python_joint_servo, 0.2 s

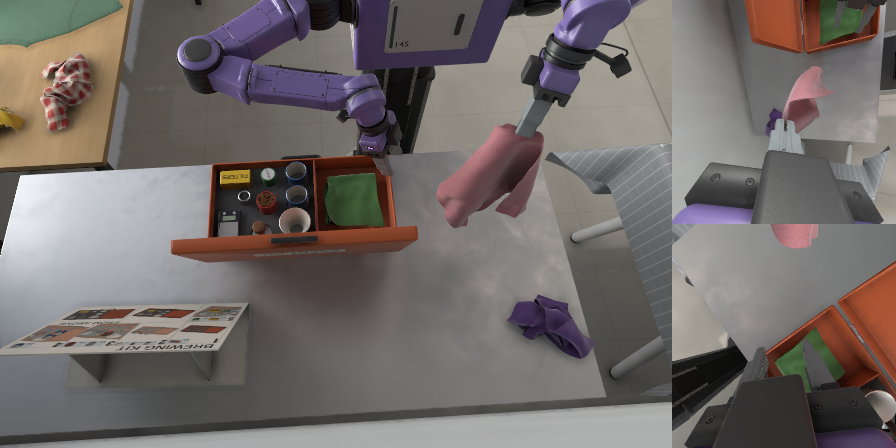R joints 86 63 91 141 -77 -80 38, 363 -99 193, 17 35 -92, 90 -44 0, 50. L joints 145 39 68 103 -30 -92 -24, 475 95 461, 33 -19 -93, -87 32 -37, 3. Torso joints 837. Base. Camera 918 -257 1111, -40 2 -92, 7 100 -1
right.servo_j([1.496, 1.102, 1.581, 2.457, -1.341, -1.390, 0.658])
right.gripper.move(0.050)
left.servo_j([2.534, 0.672, 1.195, 1.800, -0.518, -1.609, -0.413])
left.gripper.move(0.003)
torso.move(0.837)
base.move(0.000, 0.000, 0.000)

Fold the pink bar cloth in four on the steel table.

right.servo_j([1.496, 1.102, 1.580, 2.457, -1.342, -1.390, 0.658])
left.gripper.move(0.000)
